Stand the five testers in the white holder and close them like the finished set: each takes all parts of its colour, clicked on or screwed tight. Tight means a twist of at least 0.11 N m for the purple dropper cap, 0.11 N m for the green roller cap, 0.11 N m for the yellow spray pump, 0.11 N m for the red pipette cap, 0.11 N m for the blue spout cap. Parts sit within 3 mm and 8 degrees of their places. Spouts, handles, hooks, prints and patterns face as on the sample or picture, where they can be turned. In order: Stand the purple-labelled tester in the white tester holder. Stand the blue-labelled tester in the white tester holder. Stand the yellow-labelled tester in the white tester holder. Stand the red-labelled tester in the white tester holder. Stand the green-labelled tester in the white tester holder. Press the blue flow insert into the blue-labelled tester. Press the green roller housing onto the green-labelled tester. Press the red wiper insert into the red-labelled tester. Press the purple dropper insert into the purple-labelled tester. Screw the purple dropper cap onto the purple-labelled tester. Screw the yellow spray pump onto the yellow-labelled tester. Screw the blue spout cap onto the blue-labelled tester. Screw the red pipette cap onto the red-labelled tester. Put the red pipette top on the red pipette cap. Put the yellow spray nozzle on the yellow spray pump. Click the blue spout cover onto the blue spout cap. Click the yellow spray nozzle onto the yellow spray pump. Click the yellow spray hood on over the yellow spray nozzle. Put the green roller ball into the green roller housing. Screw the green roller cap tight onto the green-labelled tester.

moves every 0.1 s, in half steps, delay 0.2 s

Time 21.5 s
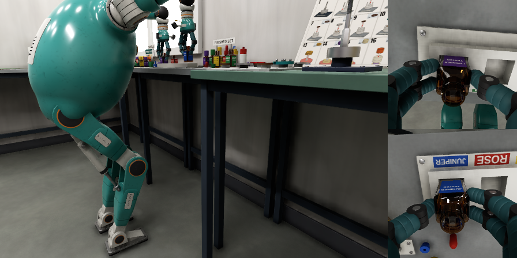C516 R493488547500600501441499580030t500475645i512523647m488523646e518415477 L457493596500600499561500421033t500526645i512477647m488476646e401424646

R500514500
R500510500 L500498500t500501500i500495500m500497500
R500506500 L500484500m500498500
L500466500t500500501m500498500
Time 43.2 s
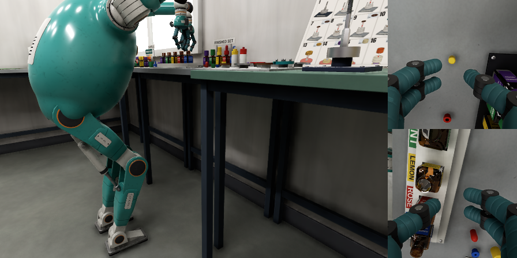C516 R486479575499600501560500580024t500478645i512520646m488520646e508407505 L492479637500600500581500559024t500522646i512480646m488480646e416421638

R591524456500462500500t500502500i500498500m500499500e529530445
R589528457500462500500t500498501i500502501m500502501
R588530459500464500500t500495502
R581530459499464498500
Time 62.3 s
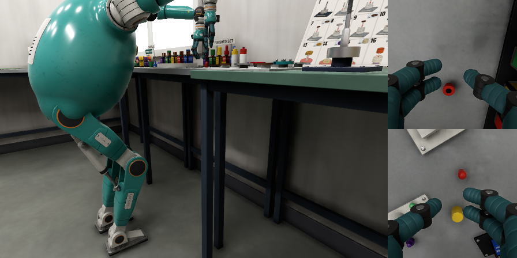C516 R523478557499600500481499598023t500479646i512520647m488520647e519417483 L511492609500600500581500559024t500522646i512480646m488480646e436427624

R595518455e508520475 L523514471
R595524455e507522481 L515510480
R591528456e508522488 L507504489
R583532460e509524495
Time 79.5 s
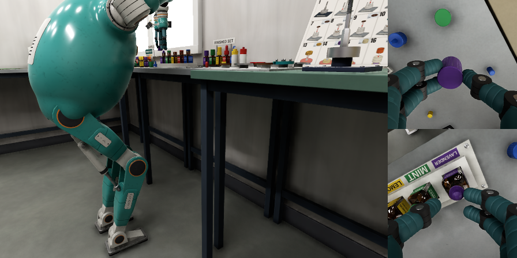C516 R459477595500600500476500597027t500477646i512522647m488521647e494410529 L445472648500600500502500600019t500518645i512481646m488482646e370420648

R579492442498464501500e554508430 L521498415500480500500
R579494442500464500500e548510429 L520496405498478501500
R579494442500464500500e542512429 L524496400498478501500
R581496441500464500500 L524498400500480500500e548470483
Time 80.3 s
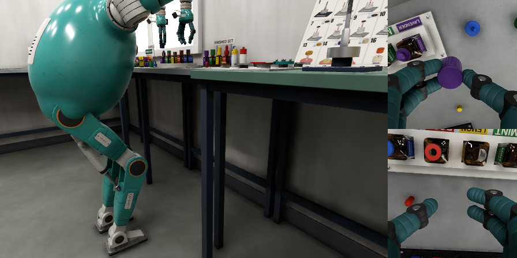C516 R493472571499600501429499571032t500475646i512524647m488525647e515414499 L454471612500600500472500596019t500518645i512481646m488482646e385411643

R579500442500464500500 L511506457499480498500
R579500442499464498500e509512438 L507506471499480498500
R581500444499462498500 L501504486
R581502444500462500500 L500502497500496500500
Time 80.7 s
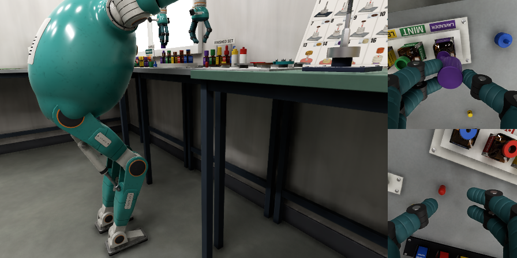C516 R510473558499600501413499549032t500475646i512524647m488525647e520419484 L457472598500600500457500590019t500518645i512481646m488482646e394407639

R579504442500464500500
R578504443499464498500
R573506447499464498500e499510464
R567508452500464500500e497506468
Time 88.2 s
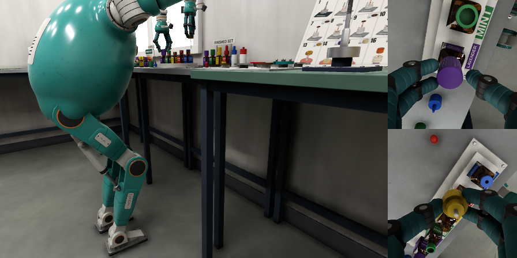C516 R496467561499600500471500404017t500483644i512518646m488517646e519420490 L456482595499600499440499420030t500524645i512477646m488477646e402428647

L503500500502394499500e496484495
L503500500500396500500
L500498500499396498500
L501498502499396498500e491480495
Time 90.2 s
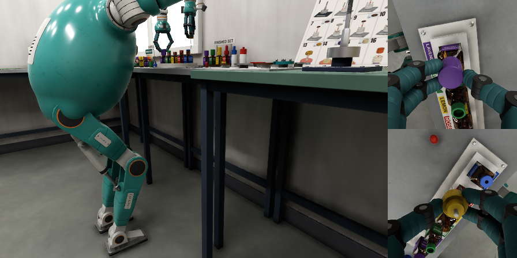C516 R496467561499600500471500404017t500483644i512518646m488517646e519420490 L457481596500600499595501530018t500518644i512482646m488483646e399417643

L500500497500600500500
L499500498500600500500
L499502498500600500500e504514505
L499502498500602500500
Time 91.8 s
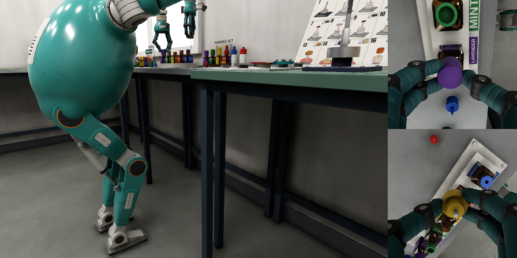C516 R496467561499600500471500404017t500483644i512518646m488517646e519420490 L456482595500600500409500459017t500517644i512482646m488483646e403430647

L500500503501560502500
L500500500500532500500
L499500498500512500500
hold
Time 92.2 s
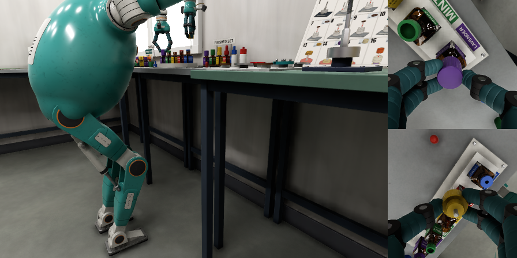C516 R496467561499600500471500404017t500483644i512518646m488517646e519420490 L456482596500600500402500518017t500517644i512482646m488483646e403433648

hold
L499498498t500483493i500516494m500513495
Lt500499500i500501500m500500501
Lt500501500i500499500m500498500
Lt500502500i500498500m500497500
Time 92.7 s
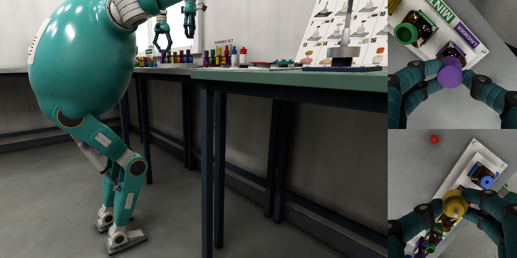C516 R496467561499600500471500404017t500483644i512518646m488517646e519420490 L456482596500600500403500522018t500517644i512481646m488484646e403433648

Lt500503499i500497499m500497499
Li500498500
Li500498500m500498500
R498500501500498500500 L500496500i500499500m500499500
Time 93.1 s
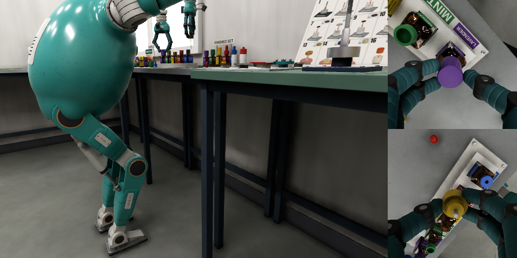C516 R496467561499600500471500404017t500483644i512518646m488517646e519420490 L456482596500600500403500523025t500521644i512478646m488480646e403433648

R489498506500488500500 L500482500
R476496512500474500500 L498468504498498501500
R463496521500468500500 L488464520498484501500
R452496527500468500500e489492537 L476470540500470500500t500502501i500499500m500498500
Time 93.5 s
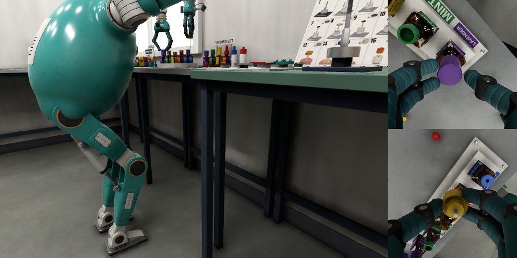C516 R495466561499600500478500403017t500483644i512518646m488517646e519420491 L456479596499600499403500523027t500522644i512477646m488479646e403432648

R444494533500470500500 L463498562500464500500
R441496533500470500500 L456526573500462500500t500503501m500497500
R449500529500468500500 L458542571500462500500t500502501m500498501
R459502523500468500500 L464546561500462500500e424508508
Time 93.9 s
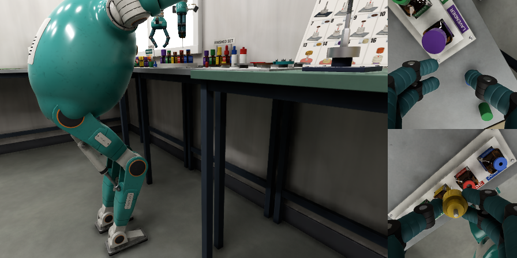C516 R484465567499600500501500400017t500483644i512518646m488517646e517419499 L450476606499600499400499501029t500523645i512476646m488477646e393430650

R472506516501468502500 L471544547501462502500
R480508511501472502500 L478538536503462500500t500501500
R491506505500482500500 L486534524500462500500
L493526514500460500500
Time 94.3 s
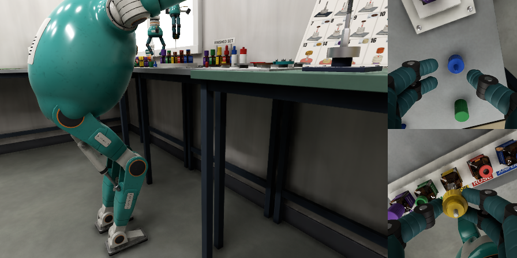C516 R475466572499600500525501403017t500483644i512518646m488517646e514420508 L443485618499600499404499472032t500525645i512476646m488476647e377433652

Rt500530484i500469483m500473488 L498514504500438500500
L500504500500416500500
L500500500500406500500
L500500500500402500500e500492497
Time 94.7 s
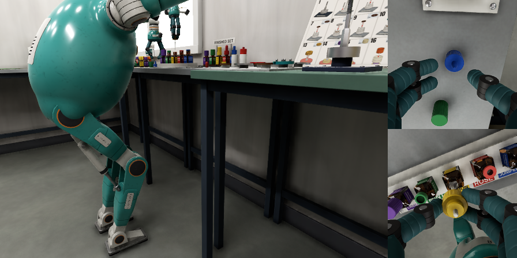C516 R475467572499600500531501405017t500483645i512518646m488516646e514421509 L442490621500600499423499436033t500526645i512476646m488476647e373434652

L500500500500402500500
L500498500500402500500
L500500500500402500500
L500500500500402500500e500492497
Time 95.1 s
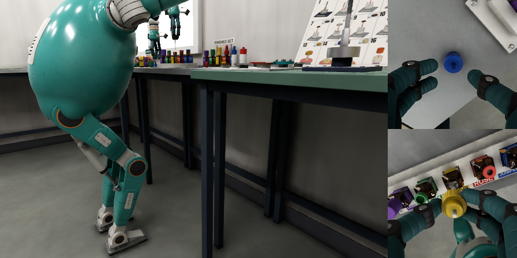C516 R475467572499600500530501405017t500482645i512517646m488516646e514421509 L441490621500600499486499401033t500526645i512476646m488476647e373433652

L500500500500402500500
L500498500500402500500
L500500500500402500500
Rt500532483m500475488 L500500500500402500500e500492497
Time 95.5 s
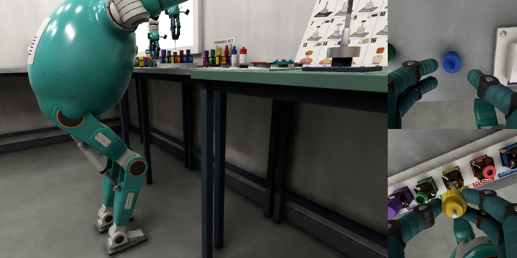C516 R475467572499600500530501405017t500482645i512517646m488516646e514421509 L441490621500600499556499417033t500526645i512476646m488476647e372432652

L500500500500402500500
L500500500500402500500
L500500500500404500500
L500500500500410500500
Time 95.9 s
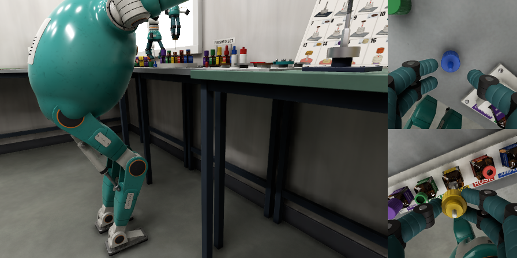C516 R475467572499600500530501405017t500482645i512517646m488516646e514421509 L441490621500600499597499477033t500526645i512476646m488476647e372431651

L500500500500442500500
hold
hold
hold
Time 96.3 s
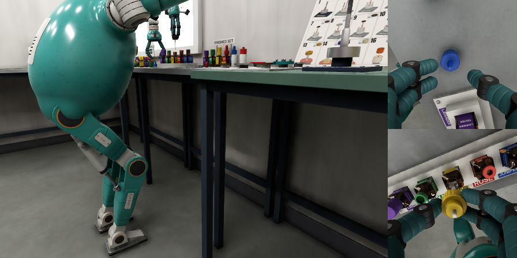C516 R475467572499600500530501405017t500482645i512517646m488516646e514421509 L441490621500600499596500529033t500526645i512476646m488476647e372431651

R499506498e500496497 L500512500e499496498
R499512496 L500526500
R500514497 L500534500
R500518500 L500538500
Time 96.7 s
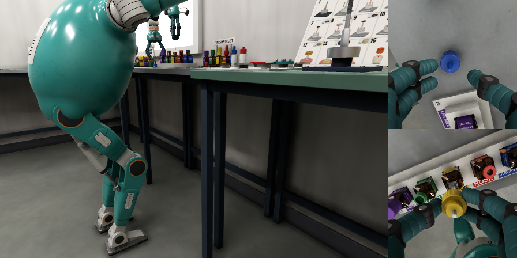C516 R475467572499600500530501405017t500482645i512517646m488516646e514420509 L441492621500600499596500529033t500526645i512476646m488476647e372431651

R498528501 L500534500
R497536503 L500526500t500496500i500503500m500505500
R500538503 L500516500i500504500
R500536503 L500508500t500496500m500505500
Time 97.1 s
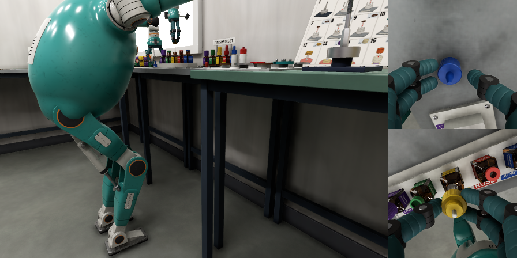C516 R474473572499600500530500405017t500482645i512517646m488516646e515422509 L441499621500600499596500529033t500526645i512476646m488476647e373433652

R498532501e503508500 Lt500496500i500504500m500505500
R500530500e503508500 Lt500496500i500504500m500505500
R502526499 Lt500496500i500504500m500505500
R500524500 Lt500499500i500499500m500501499
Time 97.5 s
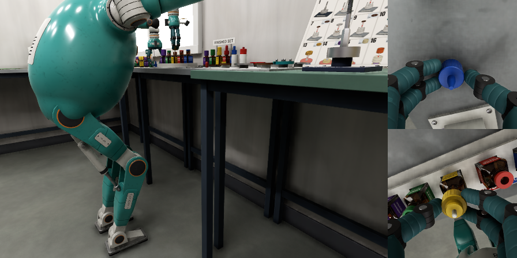C516 R474480572499600500530500405017t500482645i512517646m488516646e516426510 L441501621500600499596500529023t500521645i512480646m488481647e373434652

R500516500 Lt500487495i500509497m500511496
Lt500474487i500519492m500521491
Lt500465479i500527487m500528486
Lt500467481i500526488m500528486
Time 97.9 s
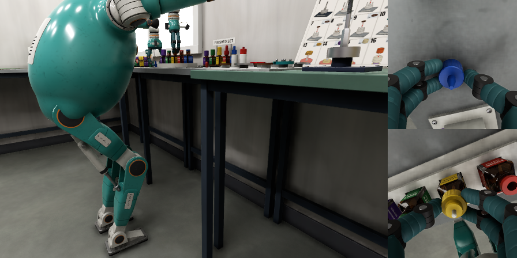C516 R474484572499600500530501405017t500482645i512517645m488516646e517428510 L441501621500600499596500529020t500519645i512482646m488483647e373434652

R500502500500508500500 L500498500500498500500i500526488m500529486
R500502500500546500500 L502486499500492500500
R501502502500586500500e495482497 L503472497500486500500
R503502500500606500500 L505458496500478500500
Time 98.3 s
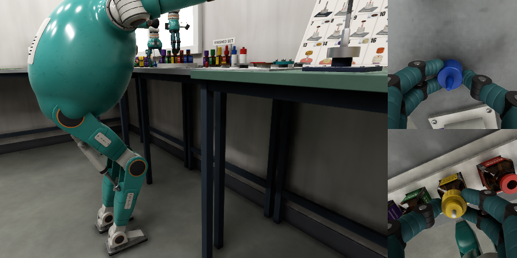C516 R474484572499600500524500403017t500482645i512517645m488516646e517428510 L441500621500600499595500530017t500517644i512483646m488483646e373434652

R502502499500610500500 L505446493498470501500
R502502499500610500500e493476495 L506440492498466501500
R502502499500610500500 L505440491501466502500
R500502500500610500500e490476498 L504446492501468502500
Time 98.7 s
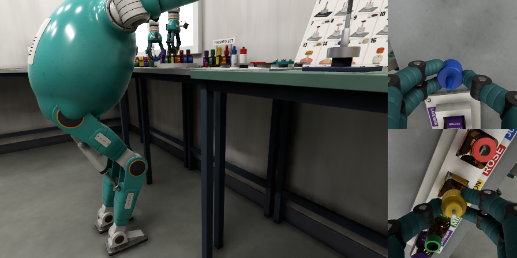C516 R475484572499600500449500414017t500482645i512517645m488516646e516425509 L442490620500600499588501547017t500517644i512483646m488483646e373431652

R500502500500610500500 L505456493500468500500
R500502500500610500500e492476494 L505466496500466500500
R499502498500610500500t500533482i500471485 L503476497500468500500
R499502498500610500500e491476495 L502488499500482500500
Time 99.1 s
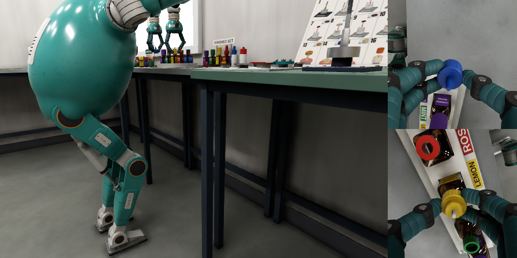C516 R475484572500600500402500479017t500482645i512517645m488516646e514420508 L444479618500600499573501568017t500517644i512483646m488483646e375428651

R499502498498608501500 L500496500500494500500
R499502498500608500500e486472496
R497502500500610500500
R496502498501610502500e485472497
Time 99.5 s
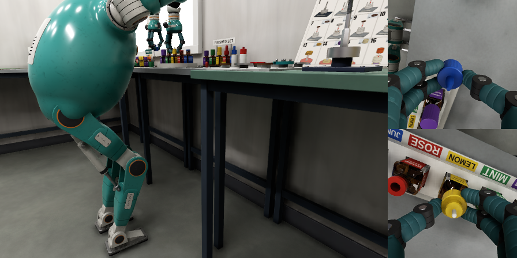C516 R475484572499600500418500557017t500482645i512517645m488516646e512415507 L444477618500600499565501576017t500517644i512483646m488483646e376426650

R497502500501610502500
R497502500500610500500e482472500
R497502500498610501500
R496502501498608501500e477470501 Lt500469483m500529485
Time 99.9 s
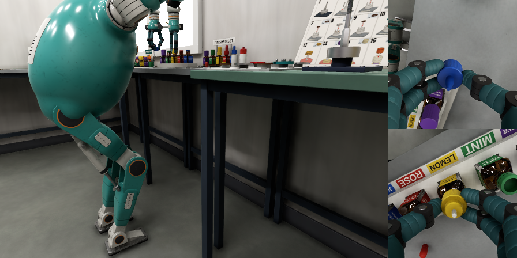C516 R475484572499600501487499599017t500482645i512517645m488516646e509408506 L444477618500600499565501576017t500517644i512483646m488483646e376426650

R497502503500608500500e484480503
R497502503500610500500
R498504501500610500500e497498503
R498502501500610500500
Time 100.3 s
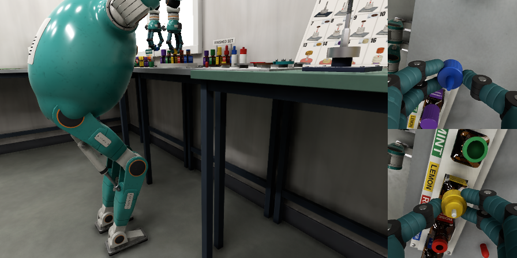C516 R474484572499600500563500577017t500482645i512517645m488516646e505403506 L444477618500600499565501576017t500517644i512483646m488483646e376426650

R498502501500610500500e501504502
R497502503500608500500e503506503
R500502503500608500500t500526488i500477490m500481493e503504503 L500500500
R500502503500610500500t500509497i500492497m500493498
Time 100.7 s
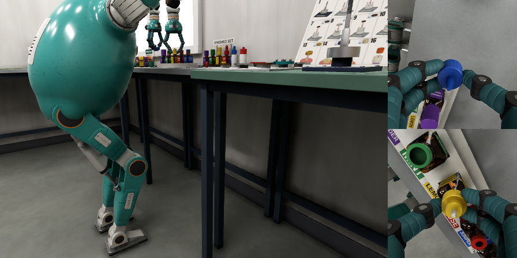C516 R474485572500600500600500506017t500482645i512517645m488516646e504402507 L444477618500600499565501576017t500517644i512483646m488483646e376426650

R498502501500602500500t500499500i500501500m500501500
R498502501500564500500t500498500i500502500m500502500
Rt500497500i500503500m500503500
R498502501500504500500t500496500i500503500m500503500
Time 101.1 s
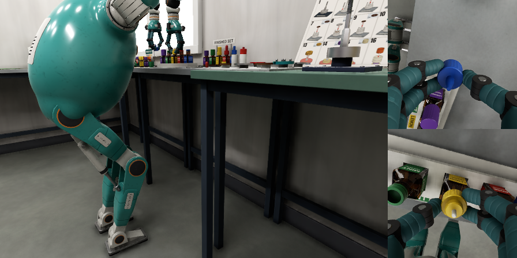C516 R474485572500600500577500436020t500481645i512519646m488518647e503401507 L444477618500600499565501576017t500517644i512483646m488483646e376426650

Rt500495500i500504501m500505500
Ri500505501
R500500500500494500500t500498500i500503501 L500500500500496500500
R502500499500460500500i500501500 L500500500500468500500
